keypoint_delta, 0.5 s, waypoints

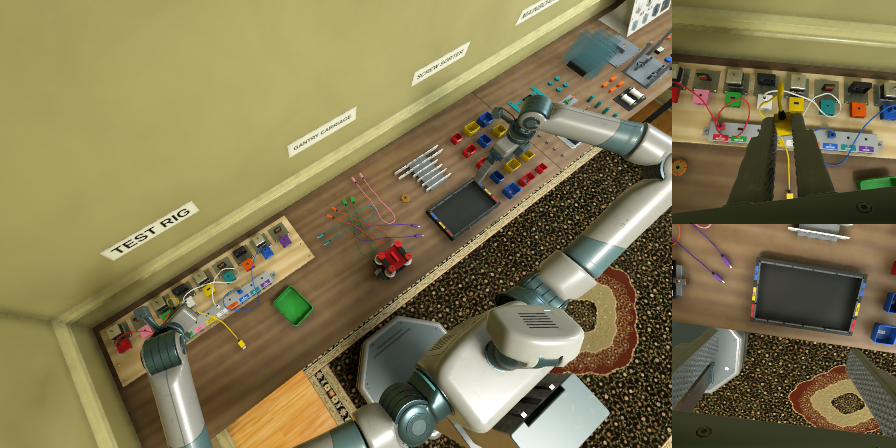R 520 950 617, 0 100 0, 81 0 59, 128. L -440 965 154, -33 83 45, 67 -12 73, 16. Base. Camera 1353, 0 92 40, 100 0 0

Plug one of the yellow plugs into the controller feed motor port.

R500500499 L477729508460459526477452553 B500500500
